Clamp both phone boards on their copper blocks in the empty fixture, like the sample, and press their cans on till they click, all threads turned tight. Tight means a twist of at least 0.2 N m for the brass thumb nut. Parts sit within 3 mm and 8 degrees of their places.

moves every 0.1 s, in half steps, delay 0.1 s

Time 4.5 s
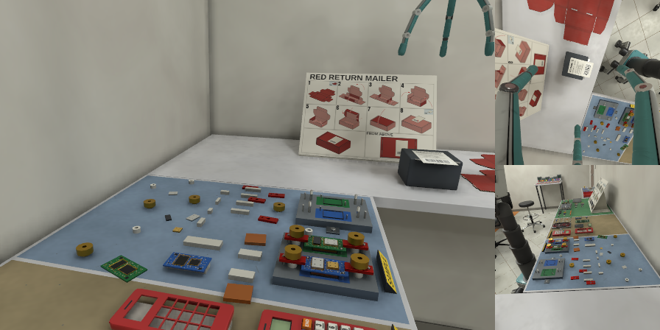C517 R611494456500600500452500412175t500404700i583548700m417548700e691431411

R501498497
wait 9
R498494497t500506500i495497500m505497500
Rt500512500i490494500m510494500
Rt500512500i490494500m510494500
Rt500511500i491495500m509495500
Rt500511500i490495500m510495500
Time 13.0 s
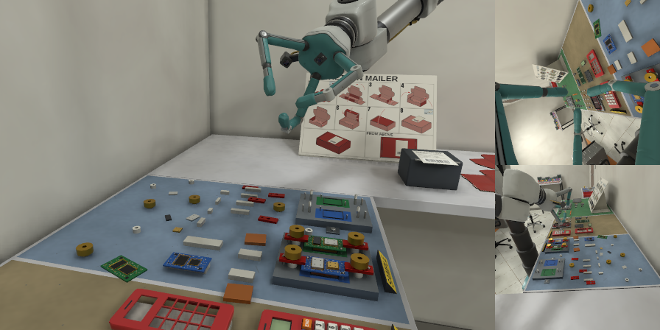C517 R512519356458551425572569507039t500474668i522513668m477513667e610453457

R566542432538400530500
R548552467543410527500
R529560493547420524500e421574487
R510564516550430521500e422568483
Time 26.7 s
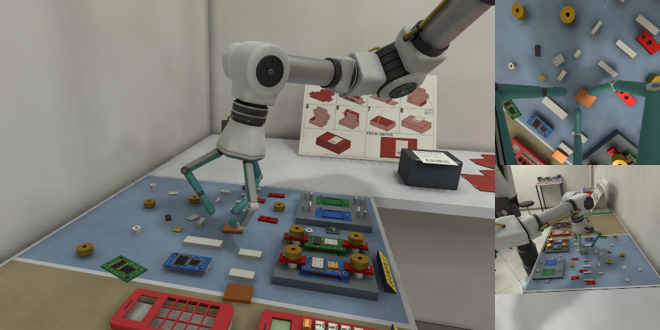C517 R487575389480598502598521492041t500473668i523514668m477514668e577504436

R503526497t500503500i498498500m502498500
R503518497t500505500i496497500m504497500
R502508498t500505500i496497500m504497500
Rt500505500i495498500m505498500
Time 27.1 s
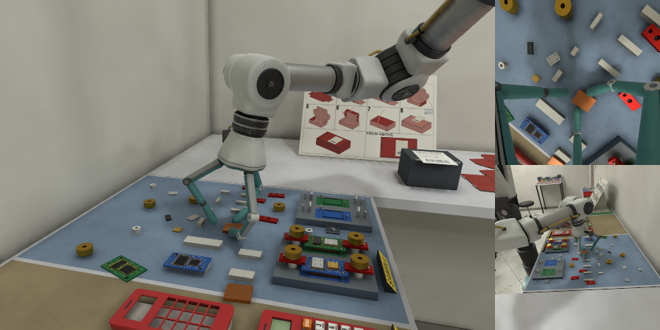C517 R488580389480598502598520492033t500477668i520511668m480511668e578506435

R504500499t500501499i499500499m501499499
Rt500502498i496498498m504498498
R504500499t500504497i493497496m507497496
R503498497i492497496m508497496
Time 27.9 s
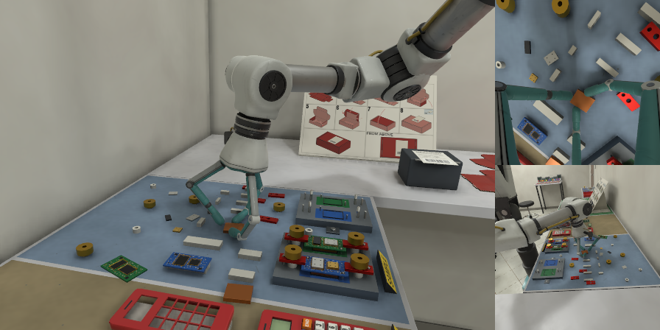C517 R489580389480598502598521492027t500484664i520509667m480509667e579506435

R503490497
R502486498
R502480498
R502476498
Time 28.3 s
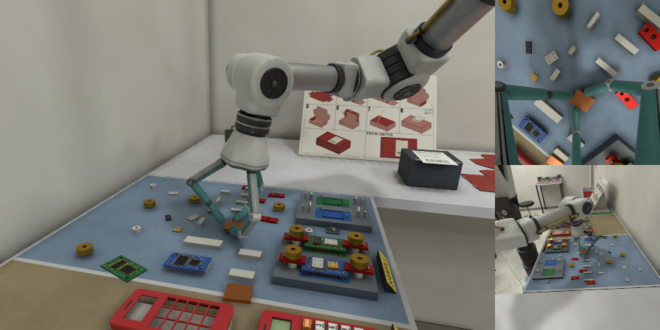C517 R489578389480598502598521492027t500484664i520508667m480509667e579505436

R502472498
R502474498
R502476498
R502484498
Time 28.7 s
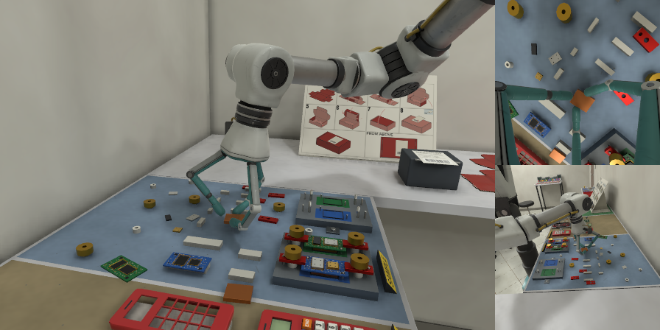C517 R489575389479598502597521492027t500484664i520508667m480509667e579504436

hold
hold
hold
R503492497
R508484500
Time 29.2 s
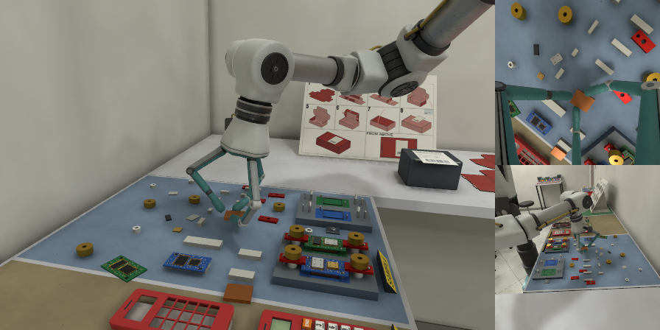C517 R489574389480598502598520492027t500484664i520508667m480509667e578504437

R527470510500502502500
R551460525500504502500
R583464541501508504500
R606474552499510504500
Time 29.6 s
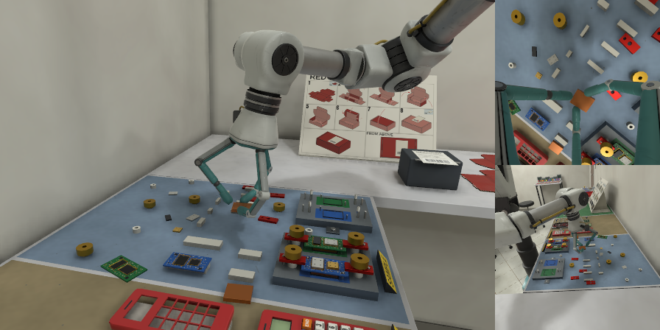C517 R494569392479598502597521490027t500484664i520508667m480509667e582501439

R622486558499510504500
R625492562499510504500
R627496561501510504500
R627498561500510502500
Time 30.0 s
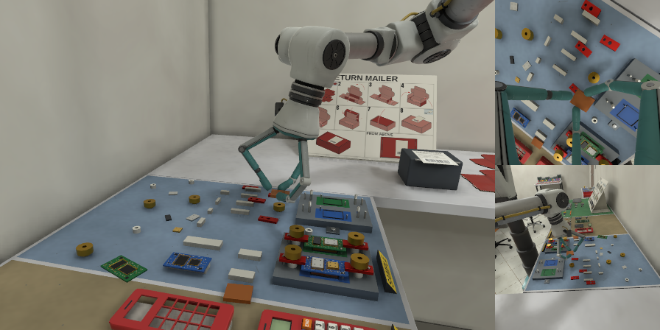C517 R516567403475597503596525484027t500484664i520508667m480509667e604479452

R624500558498508502500
R617504555498508502500
R596516544498506502500
R571526531500506500500
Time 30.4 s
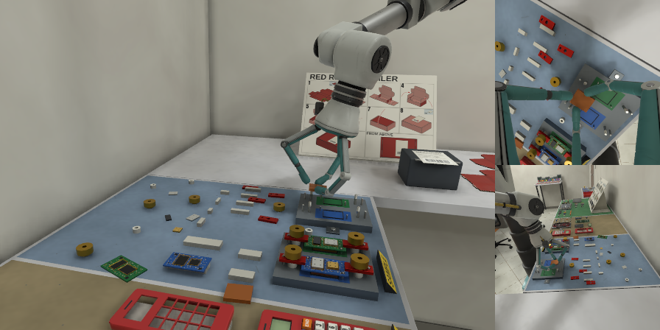C517 R535569413474596504594527479027t500484664i520508667m480509667e611450457

R543528517500504500500
R522522507
R509514502
hold
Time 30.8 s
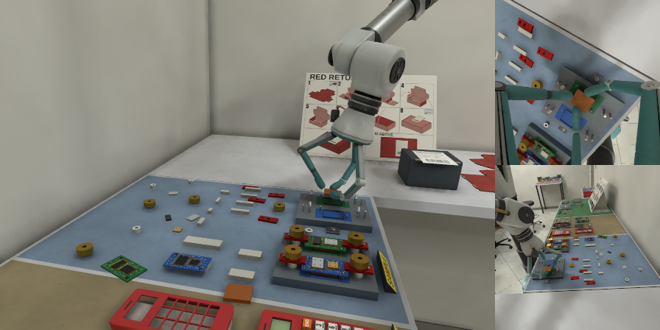C517 R540573416474596505594527478027t500484664i520508667m480509667e611446457

hold
hold
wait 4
R501500496
R501502496
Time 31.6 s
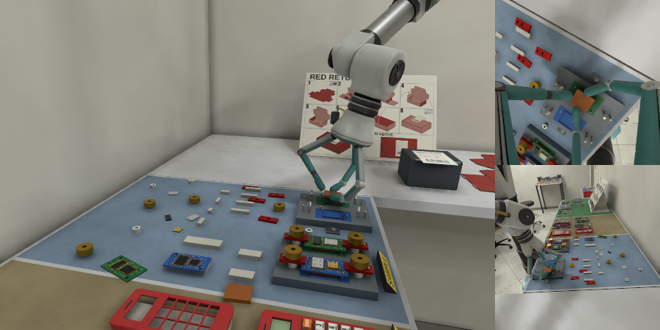C517 R540573416474596505594527478027t500484664i520508667m480509667e611447457

R501504496
R501506496502500500500
R501506496
R501508496
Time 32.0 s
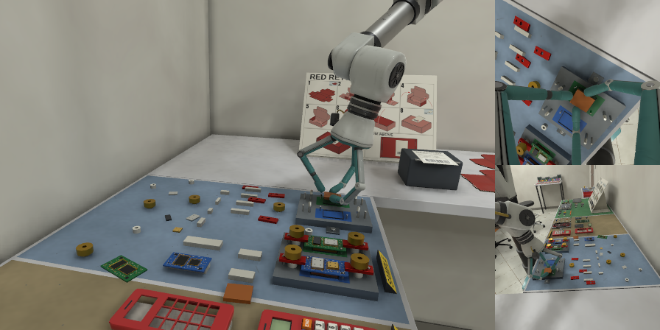C517 R540574416474596505594527478027t500484664i520508667m480509667e612448457

R500508498
hold
hold
R501498496
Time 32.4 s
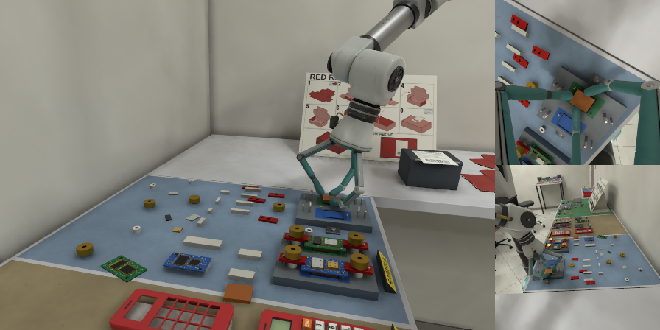C517 R540576416474596505594527478027t500484664i520508667m480509667e612450457

hold
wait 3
Rt500498501i495500498m506500498
Rt500493503i499502500m501502500
Rt500491504i502504501m498504501
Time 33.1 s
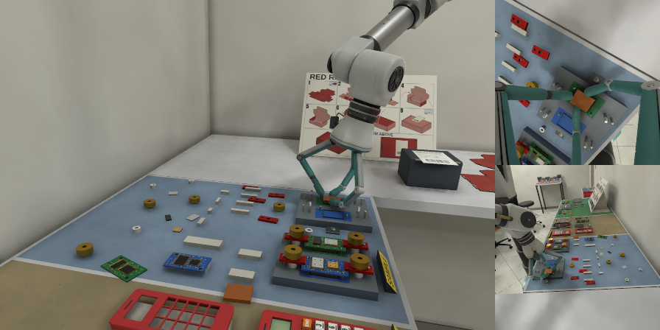C517 R540576416474596505594527478028t500483664i520509667m480509667e612450457

Ri503504501
Ri503503501m497503501
R502496498t500498500m499501500
R502492498
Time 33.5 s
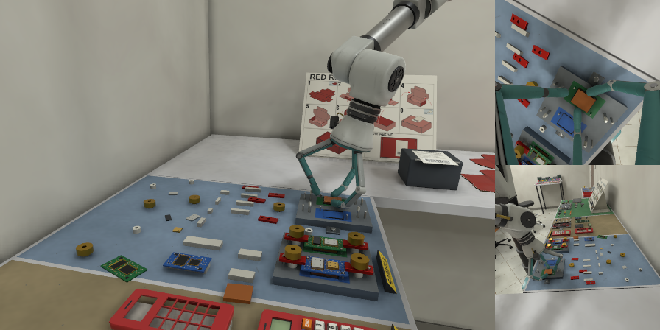C517 R540576416474596505594527478038t500476668i523513668m478513668e612450457

R501484496t500496500i501501500m498501500
R495464487500506500500t500494500i504502500m496502500
R486446473498514498500t500496500
R465440444495532495500
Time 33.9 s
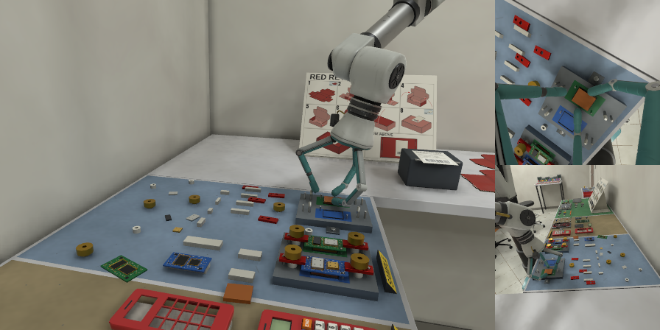C517 R539573415474596506593527476046t500470667i525514668m475514668e611448457

R446446414492550494500
R432462390492566492500e460700470
R423476380494574491500e417722451
R417488371496576491500e376720426
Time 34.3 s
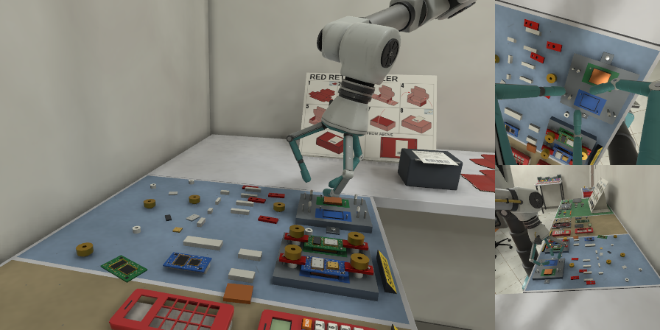C517 R531565402479598508583522449048t500470667i527515668m474515668e606476453

R412492368498578492500
R413496362498582492500e334664386
R413496360501584494500e318612388
R412496358503586495500e305560393
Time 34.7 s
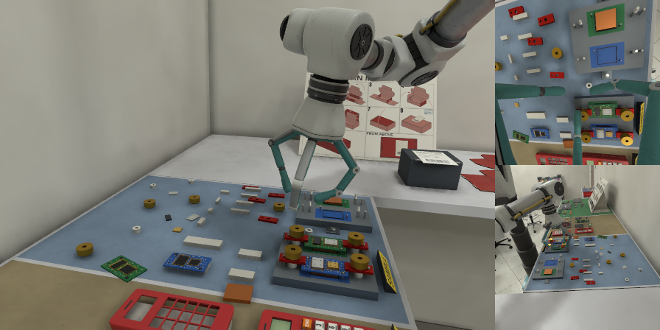C517 R519564384488598512558517420048t500470667i527515668m474515668e587501440

R410496358505584497500e306522395
R417504369506580499500e325498400
R426516383506572499500e354482410
R445534412506556501500e397480433
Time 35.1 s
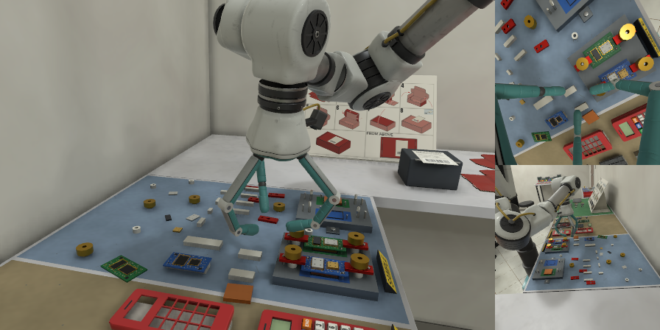C517 R503565359498598519510519402048t500470667i527515668m474515668e548508417

R464548442504538501500e437482457
R483546469e471490480
R494534485498510500500e493496495
R499518494498504500500
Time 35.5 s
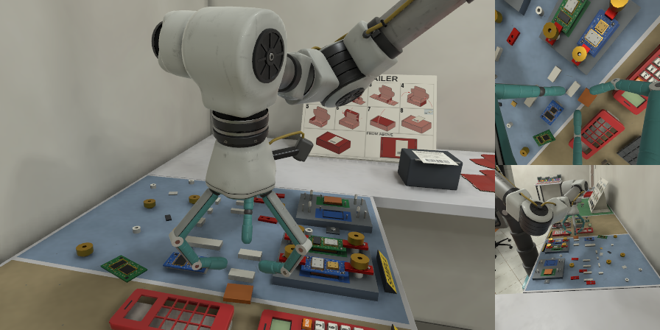C517 R497572349503598521489522403048t500470667i527515668m474515668e540506411

R499508496
hold
R502500498
hold
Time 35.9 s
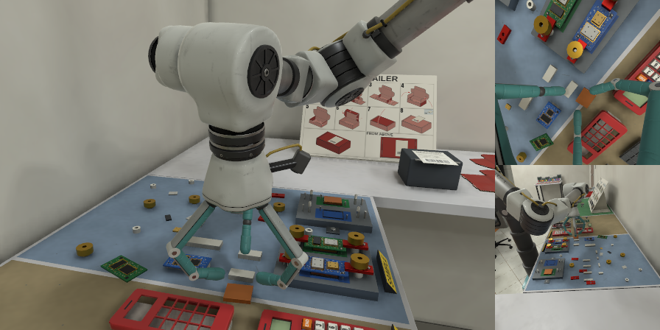C517 R497574349503598520488521403048t500470667i527515668m474515668e540506411

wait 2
R502502498502500502500
R502506498504500501500
R500512500510500500500
R500518500516500496500e478492483
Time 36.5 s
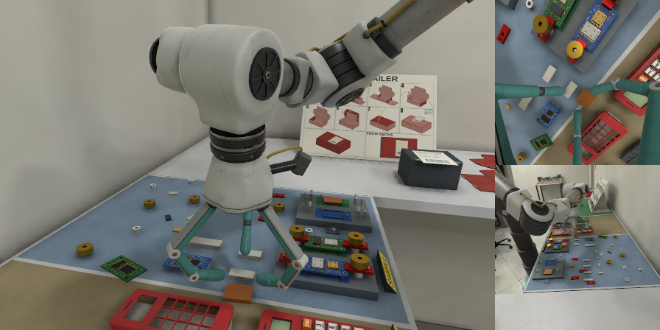C517 R497575349503598522488522403048t500470667i527515668m474515668e539507410

R498524500516500496500e473488481
R498524500514500499500t500503500i497499500m502499500e475486487
R500518500t500505500i495498500m504498500
R502510500t500505500
